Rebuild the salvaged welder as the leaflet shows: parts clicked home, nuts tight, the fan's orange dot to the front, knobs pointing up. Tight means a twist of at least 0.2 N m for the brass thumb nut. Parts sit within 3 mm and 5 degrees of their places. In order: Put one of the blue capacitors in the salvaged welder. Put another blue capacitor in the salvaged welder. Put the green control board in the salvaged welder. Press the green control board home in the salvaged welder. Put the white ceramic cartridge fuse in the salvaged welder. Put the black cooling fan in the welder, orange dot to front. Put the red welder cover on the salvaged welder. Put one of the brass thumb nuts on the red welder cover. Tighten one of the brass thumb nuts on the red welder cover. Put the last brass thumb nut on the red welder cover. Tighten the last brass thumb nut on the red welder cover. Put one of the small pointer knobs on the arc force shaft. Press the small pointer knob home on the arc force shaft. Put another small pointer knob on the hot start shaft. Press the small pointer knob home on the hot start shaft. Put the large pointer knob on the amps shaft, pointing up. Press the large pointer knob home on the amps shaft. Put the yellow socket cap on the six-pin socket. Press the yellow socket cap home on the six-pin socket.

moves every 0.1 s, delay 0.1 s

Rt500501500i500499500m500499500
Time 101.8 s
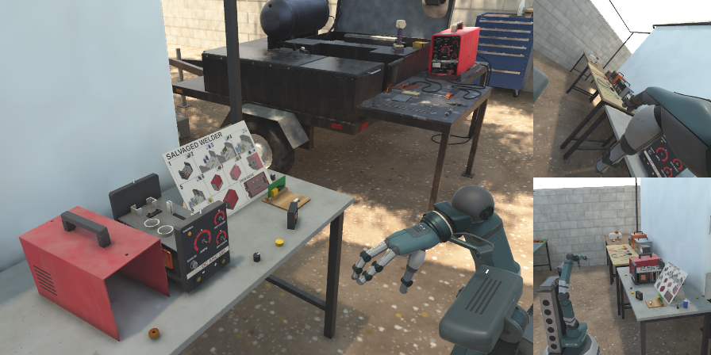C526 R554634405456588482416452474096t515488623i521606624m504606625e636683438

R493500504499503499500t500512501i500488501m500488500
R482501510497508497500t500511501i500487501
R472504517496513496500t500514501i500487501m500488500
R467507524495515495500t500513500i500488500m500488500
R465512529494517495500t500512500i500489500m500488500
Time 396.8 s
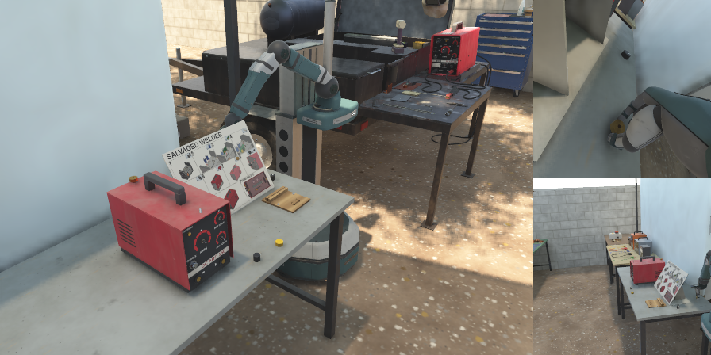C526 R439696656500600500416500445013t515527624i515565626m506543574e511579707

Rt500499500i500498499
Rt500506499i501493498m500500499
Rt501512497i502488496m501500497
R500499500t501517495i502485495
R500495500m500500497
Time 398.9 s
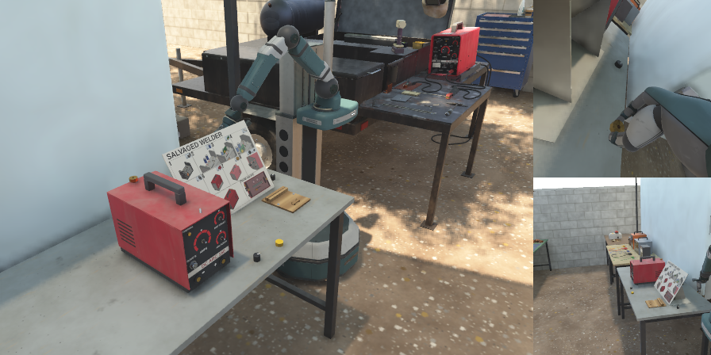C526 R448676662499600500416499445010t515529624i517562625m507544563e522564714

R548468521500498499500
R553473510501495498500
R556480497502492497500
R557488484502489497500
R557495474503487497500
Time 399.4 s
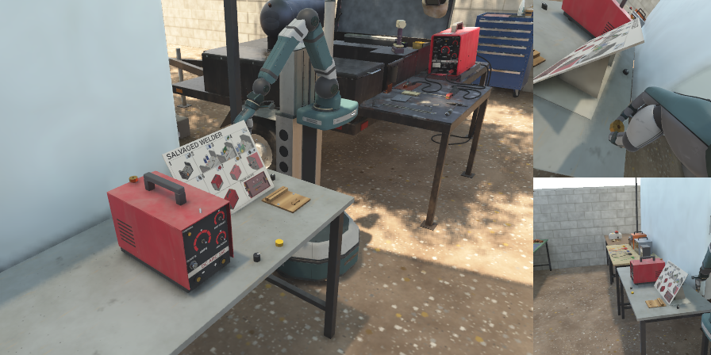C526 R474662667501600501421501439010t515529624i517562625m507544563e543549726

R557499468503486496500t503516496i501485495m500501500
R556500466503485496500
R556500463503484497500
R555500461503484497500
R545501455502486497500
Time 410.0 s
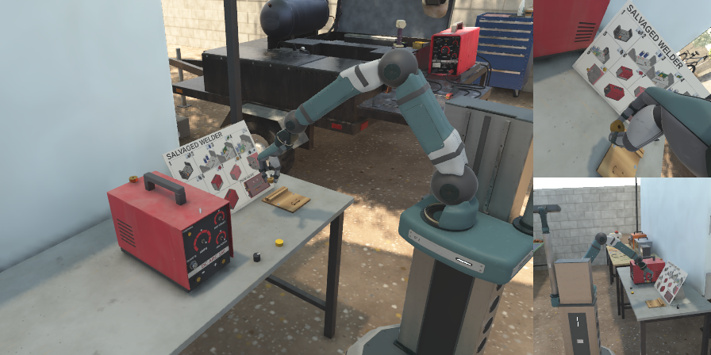C526 R499659566510599494416511553010t515529624i515562625m507545563e583556517

R467473454501489502500
R467472452501489502500
R466472452500490502500
R466473453500490502500
R466474453500490502500
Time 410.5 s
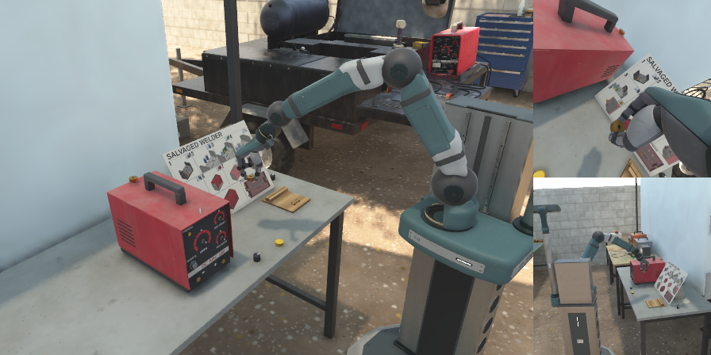C526 R482644543507600498407507536010t515529624i515562625m507545563e582554508

R467473452500490502500
R468474451500490502500
R468476450500490502500t503515496
R471481449500490503500
R474486448500491503500
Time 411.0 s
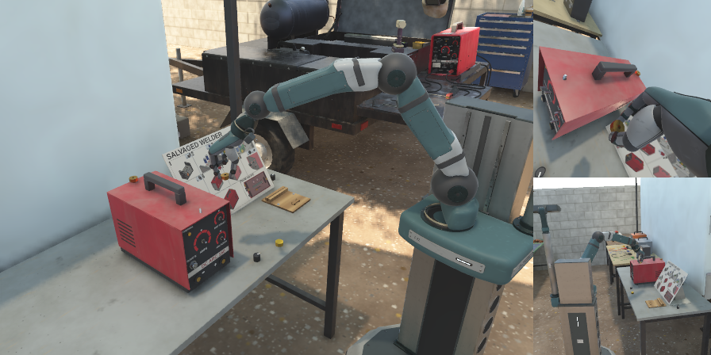C526 R467632521505600500402505520010t515529624i515562625m507545563e576556501

R479492450500491502500
R483497454500492502500
R487502460500493502500
R491506466500495502500
R494511476500497501500
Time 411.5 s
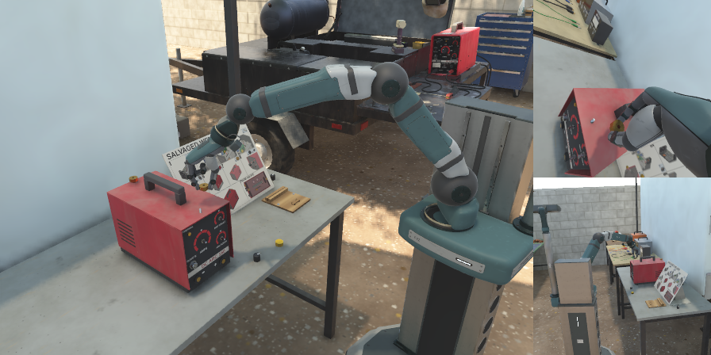C526 R454627494501600501400501502010t516529624i515562625m507545563e570560494

R496513486500498500500
R498509495
R500503498
Rt500515496
hold
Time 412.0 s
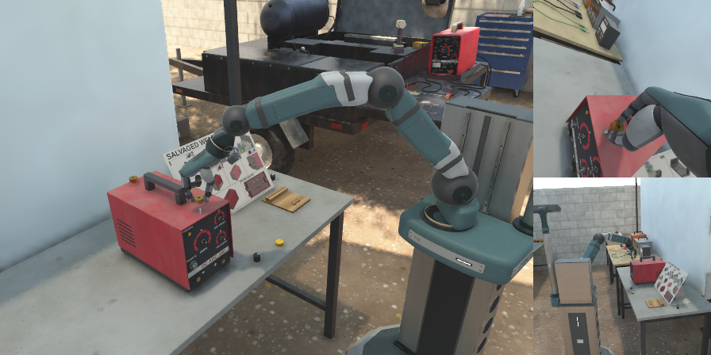C526 R452632488500600501400500499010t516529624i515562625m507545563e568562492

hold
hold
hold
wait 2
R500501499
R500503499
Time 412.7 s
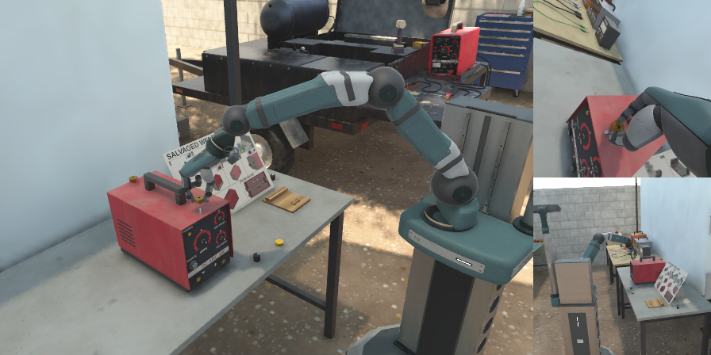C526 R452632487500600500400500499010t515529624i515562625m507545563e568561492

R500505499
R500506499500500501500
R500506499
R501506499
R500505500
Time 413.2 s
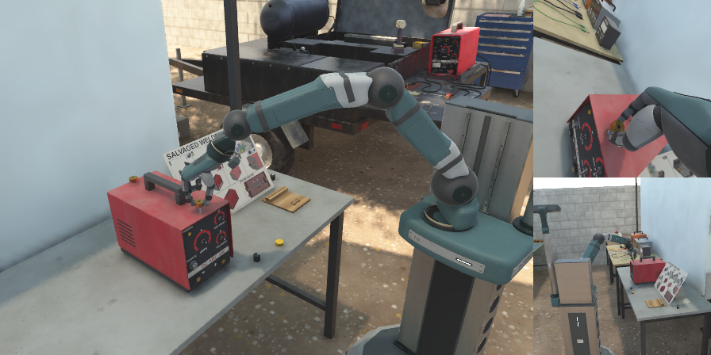C526 R452635487499600500400499499010t515529624i515562625m507545563e568562492

R500505500
R500505500
R500505500
R500505500
R500505500
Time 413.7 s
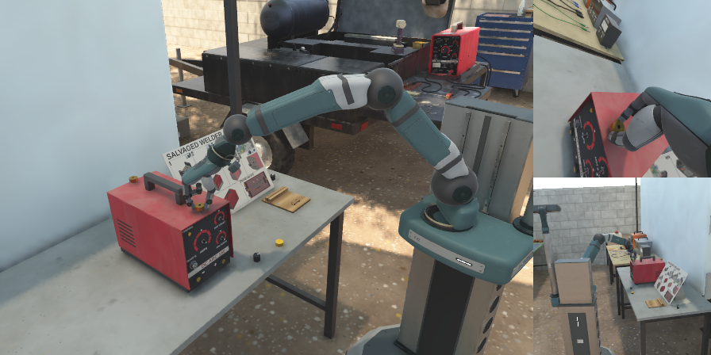C526 R452637487499600500400499499010t515529624i515562625m507545563e567562492

R500504500
R501504500
R501505500
R500500500
hold
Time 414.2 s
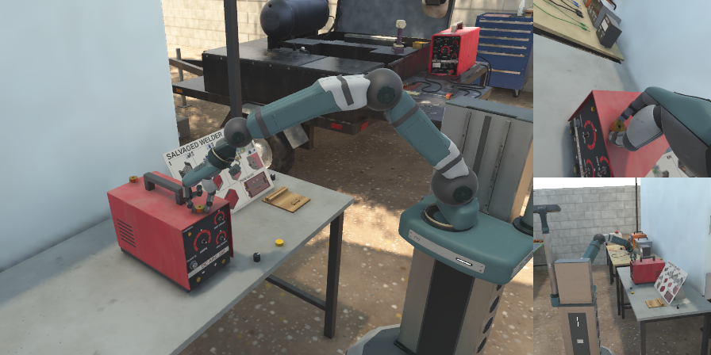C526 R452639487499600500400499499010t515529624i515562625m507545563e567562492

R500500499
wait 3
Rt501512497i502488497
Rt501504499i501496499
Rt500499500i500501500
Rt500497500i500503500
Rt500495500i500504500
hold
Rt500498500i500503500m500500502
Ri500502500m500499506
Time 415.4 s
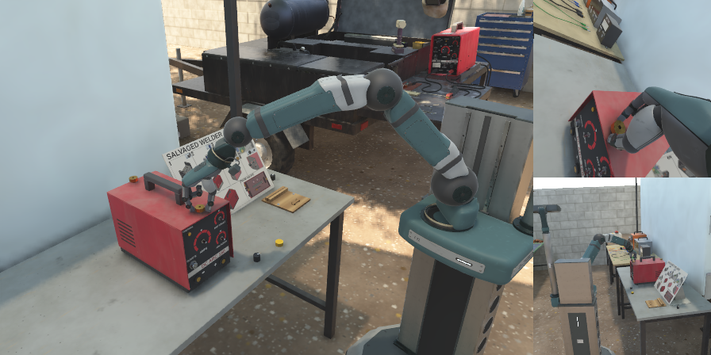C526 R452639487499600500400499499016t515525624i515566626m507545563e567562492

R500500499
R501500492500499499500m500500506
R503500486500498499500
R507500489m500500502
R510499499m500500502
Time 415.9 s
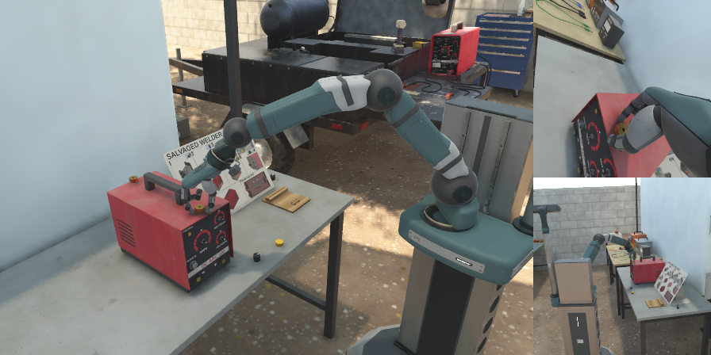C526 R453639484500600500400500497018t515524624i515569626m507545570e567562491

R507499516500502500500
R501500529500505500500m500500502
R490501525m500499502
R483500510
R486500486500498500500
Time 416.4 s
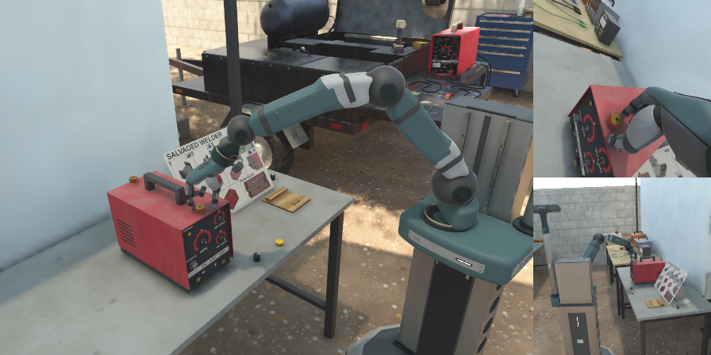C526 R454639491500600500400500501019t515524624i515571626m507544573e568562493

R496501471500495500500
R510499477
R518499493t504505500
R515500516500502500500t502502500
R504500529500505500500t501501500
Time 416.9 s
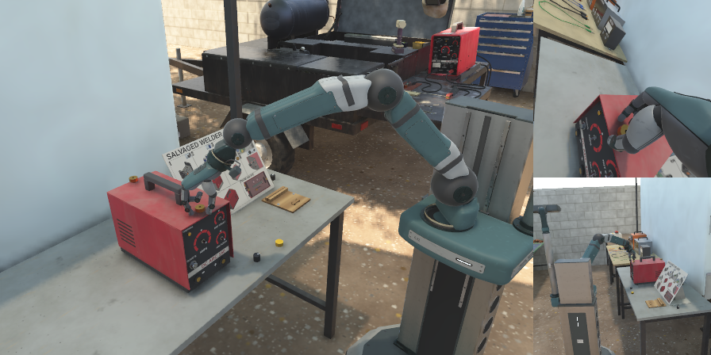C526 R453639483500600500400500497019t514523624i515569626m507543574e568561491

R490501524
R482500509i500493499
R486500486500498500500i500498499
R496501471500495500500
R510499477
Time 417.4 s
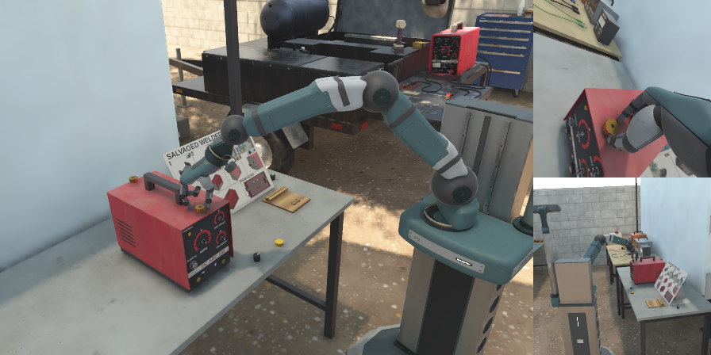C526 R451639490500600500400500501017t515525624i515569626m507543574e565564492

R518499493
R515500515500503500500
R504500529500505500500
R490501524i499497500
R483500509i499494499
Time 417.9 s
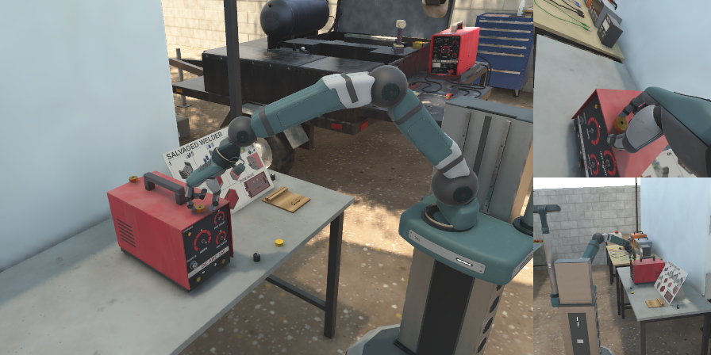C526 R455639488500600500400500500020t515524624i516574626m507543574e569561492

R486500486500498500500i500498500
R496500472500495500500
R510499477
R518500492t503504500
R515500515500503500500
